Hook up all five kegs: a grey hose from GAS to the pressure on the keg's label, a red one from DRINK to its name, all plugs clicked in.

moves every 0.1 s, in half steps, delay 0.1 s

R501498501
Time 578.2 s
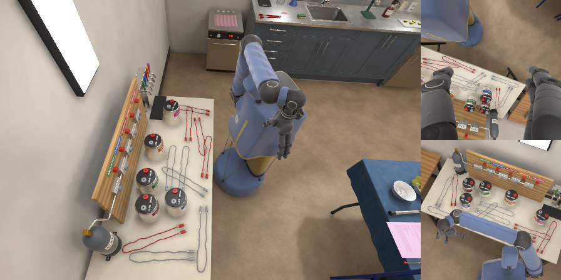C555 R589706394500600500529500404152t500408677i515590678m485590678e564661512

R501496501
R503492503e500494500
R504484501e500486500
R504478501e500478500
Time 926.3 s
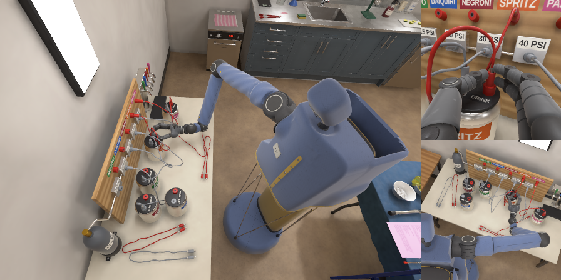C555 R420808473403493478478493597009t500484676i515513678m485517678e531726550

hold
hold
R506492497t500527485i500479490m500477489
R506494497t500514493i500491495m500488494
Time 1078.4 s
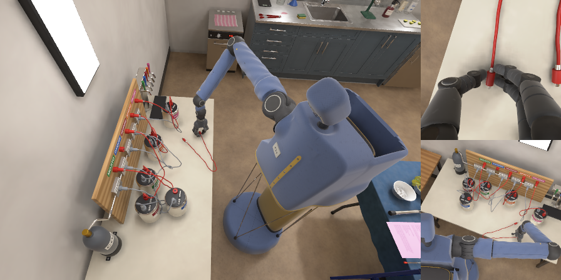C555 R502861515501600500409501458014t500480677i515514678m485518678e555694565

Rt500516494i500491496m500488496
R501502499t500525489i500484492m500482493
R501500499t500526487i500481491m500480492
R503498500
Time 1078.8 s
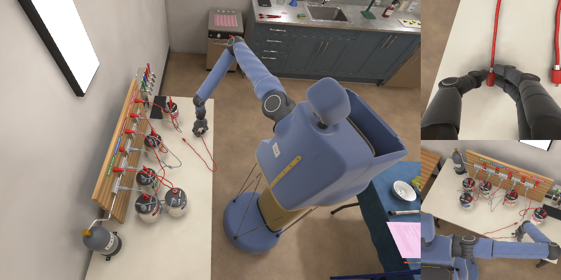C555 R501861515501600500409501458010t500483676i515513678m485517678e555694565

R503494500
R503482500
R503468497
R503452497
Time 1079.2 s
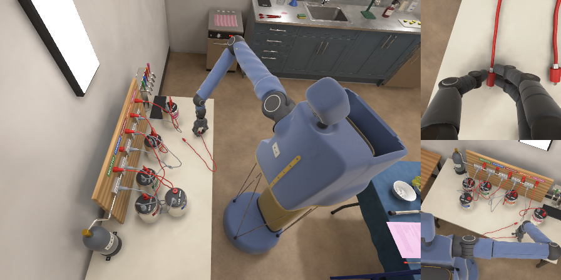C555 R501859515501600500409500458009t500484676i515513678m485517678e556693566

R503444497
R501460499
R501484499500500500500
hold
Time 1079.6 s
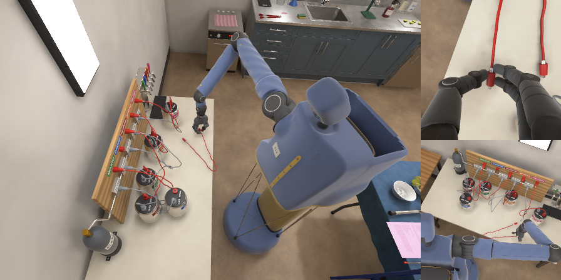C555 R502851515500600500409500458009t500484676i515513678m485517678e560687567

hold
hold
R500474494493502498500
R496450490485504496500e525480506
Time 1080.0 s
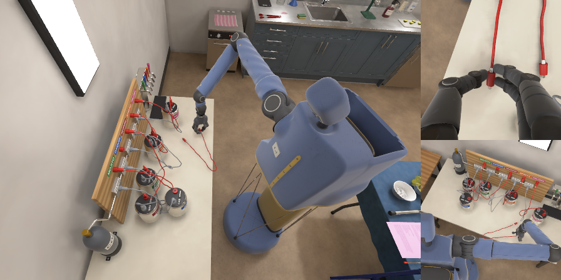C555 R501851515501600499409500458009t500484676i515513678m485517678e560688567

R490426487477506494500e538474508
R486412483472508491500e537468506
R485398476466510488500e535464505
R484388466462512487500e540470506
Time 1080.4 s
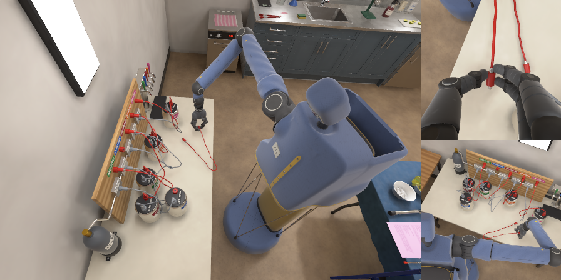C555 R499835511505598482407498463009t500484676i515513678m485518678e567681568

R482386453458514488500
R485392442458516488500
R490402426459516492500
R491412414462518495500
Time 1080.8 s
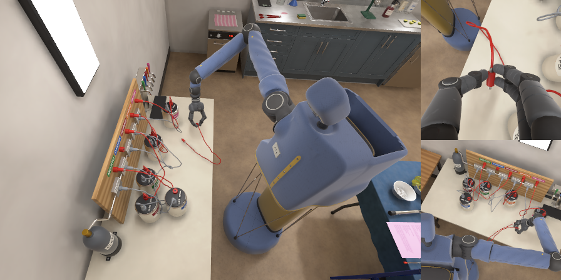C555 R495812500509589454403497474009t500484676i515513678m485518678e575675569

R496424401463520494500
R499434395465524495500
R499442390465526495500
R503450385465528492500e524514505
